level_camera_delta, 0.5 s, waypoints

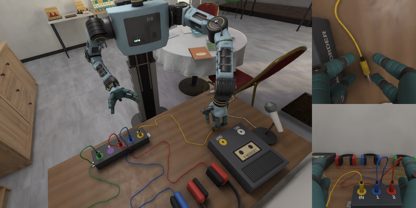R -194 471 510, 50 -3 -87, -87 0 -50, 112, tips 19 -66 131, 19 66 131, -19 66 131, -19 -66 131. L 241 602 462, -2 100 -6, -32 5 95, 25, tips 19 20 131, 19 -21 131, -19 -21 131, -19 21 131. Base. Camera 661, -6 69 72, 100 9 0

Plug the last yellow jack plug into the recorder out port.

R500500500t500501500i500500500m500499499r500500500 L506501497489465495501t500500500i500500500m500500500r500500500 B500500500
